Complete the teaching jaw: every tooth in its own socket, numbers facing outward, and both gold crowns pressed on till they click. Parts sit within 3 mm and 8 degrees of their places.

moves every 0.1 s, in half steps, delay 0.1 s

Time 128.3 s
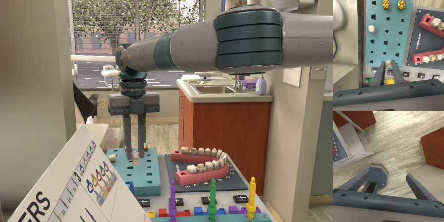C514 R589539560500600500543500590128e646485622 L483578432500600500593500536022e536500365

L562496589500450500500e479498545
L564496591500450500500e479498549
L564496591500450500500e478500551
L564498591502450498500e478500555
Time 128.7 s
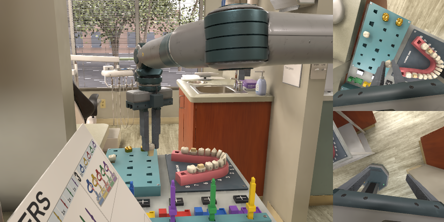C514 R589540560500600500543500590128e646485622 L493577447500600499579501561022e533499371

L562498591502450498500
L562498591502450498500
L562498591500450500500
L560500586500450500500
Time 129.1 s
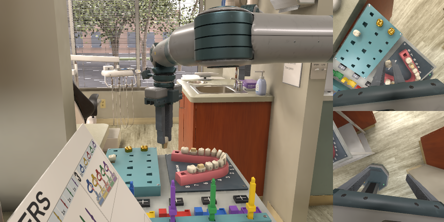C514 R589539560500600500543500590128e646485622 L503577462500600500558500581022e530498380

L553508574500450500500
L542520559500452500504e486508553
L529534538502458500500
L517544521502468500500
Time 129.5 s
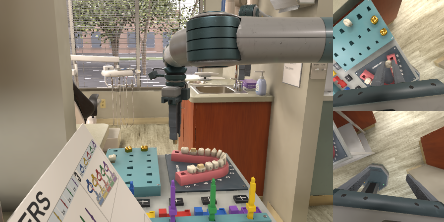C514 R589540561500600500543500590128e646485622 L511579474500600499533501594022e527500390

L510540507502480500500
L504532502
L502518500
hold
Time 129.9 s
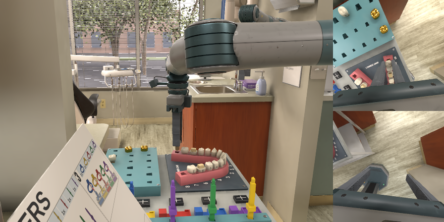C514 R589539560500600500543500590128e646485622 L512586476500600500522500598022e526503393

hold
hold
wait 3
L502502498
L502506498
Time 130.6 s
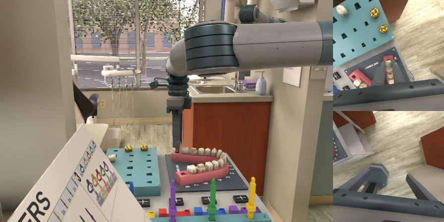C514 R589539561500600500543500590128e646485622 L512587476500600500522500598022e526503393

L502510498
L502512498
L502512500
L502512500
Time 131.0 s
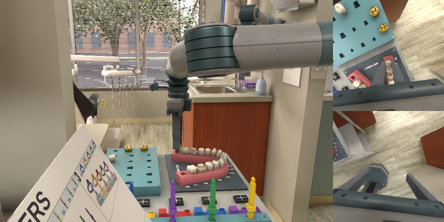C514 R589540561500600500543500590128e646485622 L512589476500600500522500598022e526504393

L500512500
L502514498
L502514498
hold
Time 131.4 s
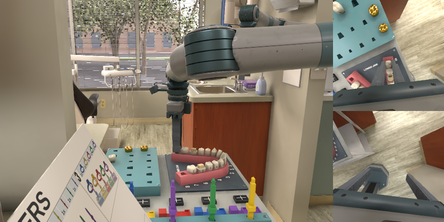C514 R589540561500600500543500590128e646485622 L512591476500600500522500598022e526506393

hold
hold
hold
L502498500500500500516
hold
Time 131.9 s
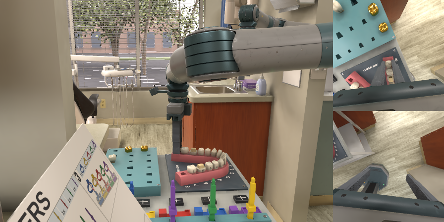C514 R589540561500600500543500590128e646485622 L512592476500600500522500598022e526507393

hold
hold
L502492498
L502480498
L500466498500504500500
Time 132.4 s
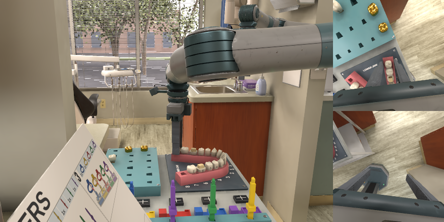C514 R589540561500600500543500590128e646485622 L512592476500600500522500598038e526506393

L496454498500510500500
L486452493500520500500
L467460488500532500500
L449474480500542500500e500484498
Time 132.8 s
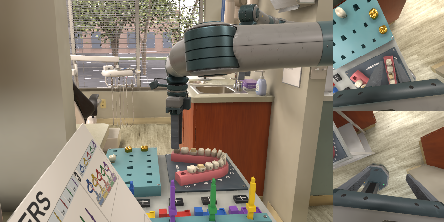C514 R589539561500600500543500590128e646485622 L511586476500600500527500596038e526504393

L434488475500548500500e500488498
L426494471500548500500
L422498471500548500500
L422496471500548502500
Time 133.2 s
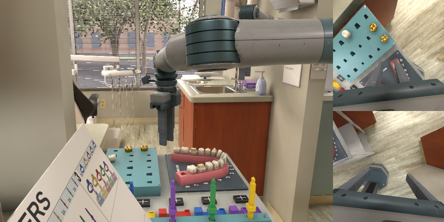C514 R589540561500600500543500590128e646485622 L501583472501600500550499586038e527501392

L422498471500550502500
L422498471500550502500
L422498471500550502500
L422498471500548502500
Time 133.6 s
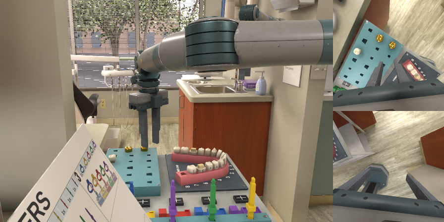C514 R589539561500600500543500590128e646485622 L488583467501600500573499569038e526502392

L422498471500548502500
L422498471500550502500
L424498471500550502500
L426500473500550502500
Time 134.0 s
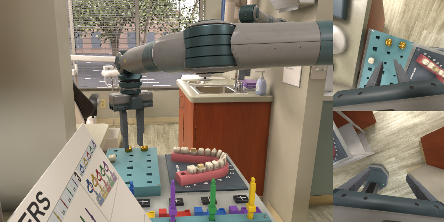C514 R589539561500600500543500590128e646485622 L474583463501600500589499546038e526503396

L434506475500548502500e495508544
L445518480500544504500e495510542
L465532486500538504500
L481540491500526502500
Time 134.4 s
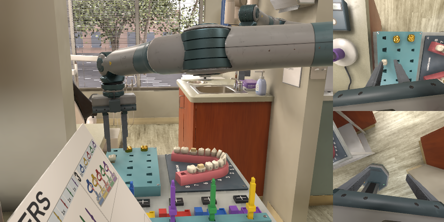C514 R589540561500600500543500590128e646485622 L463584459501600500598499519038e525504401

L492540495500514502500
L498530498500506502500
hold
hold
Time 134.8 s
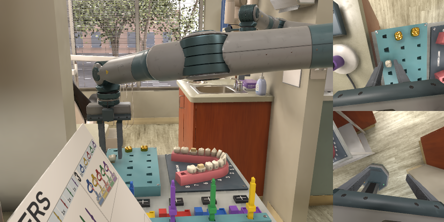C514 R589540560500600500543500590128e646485622 L460591458501600500600499508038e525508404

hold
hold
L504498500500500500483
hold
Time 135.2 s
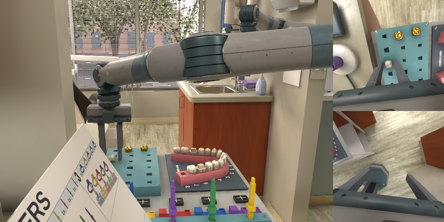C514 R589539560500600500543500590128e646485622 L460591458500600500600500507038e525508404

hold
hold
L502492498
L502480498
L502462498500502500500
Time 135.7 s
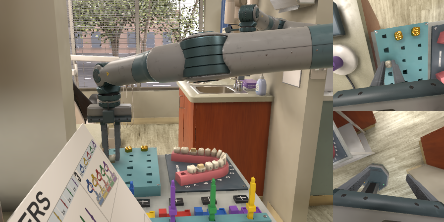C514 R589540561500600500543500590128e646485622 L460591458500600500600500507022e525508404

L504442498500508500500
L510434497500518500500
L523438494500530500500
L541452485500538500500
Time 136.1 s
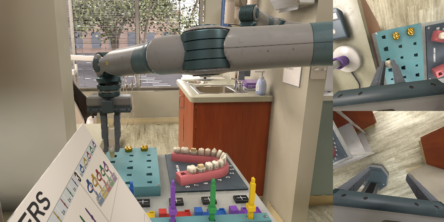C514 R589540561500600500543500590128e646485622 L460583457500600500600500501022e525505402

L562466474500546500500e511478435
L580480467500548500500e516482421
L593490462500550498500e520488415
L597496463500550498500e522494419
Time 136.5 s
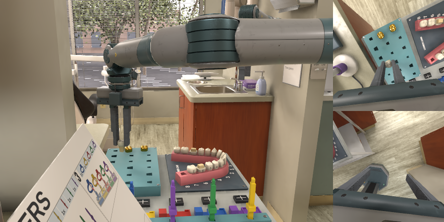C514 R589539560500600500543500590128e646485622 L470577453499600500597501476022e527500391

L597500463500550498500
L597498463500550498500
L597498463500550498500
L597498463500550498500
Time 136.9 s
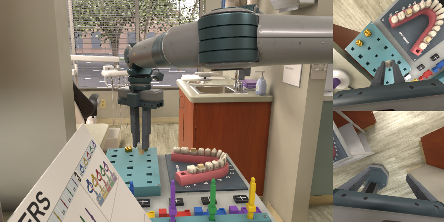C514 R589539560500600500543500590128e646485622 L486577447499600500586501449022e531499377

L597500463500550498500
L597500463500550498500e528498440
L597500463500550498500e530498442
L591502464500550498500e528500450
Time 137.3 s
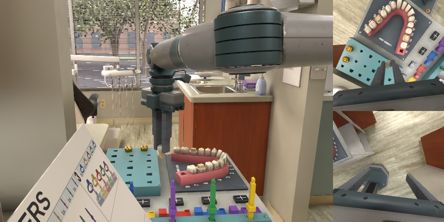C514 R589539560500600500543500590128e646485622 L501577441499600500568501426022e536500365

L576512469500550498500e523504459
L558524478500546498493
L537538487500538498500
L523542492500526498500
